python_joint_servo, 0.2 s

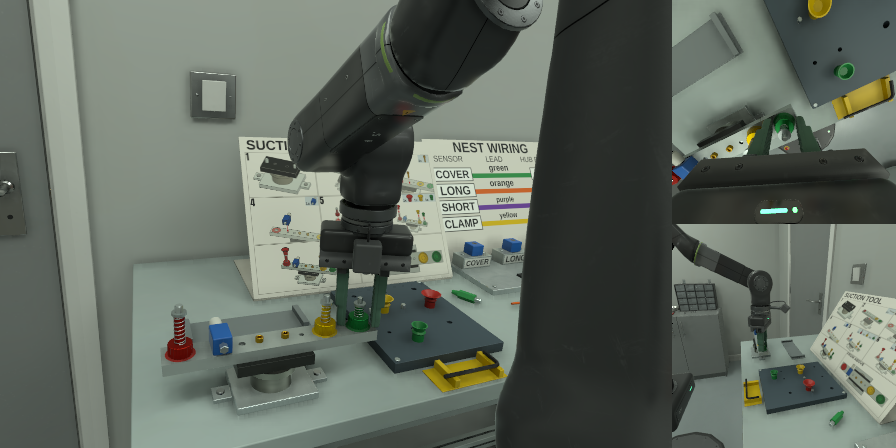R joints -2 23 93 0 64 -156, 485 -48 84, 0 0 -100, -36 -93 0, 33. Torso joints 374. Base. Camera 18 194 364, 88 -38 -29, -37 -92 7
arm.servo_j([-0.042, 0.396, 1.629, -0.004, 1.117, -2.728])
arm.gripper.move(0.033)
torso.move(0.374)
base.move(0.000, 0.000, 0.000)

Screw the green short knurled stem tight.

arm.servo_j([-0.041, 0.395, 1.629, -0.004, 1.118, -2.943])
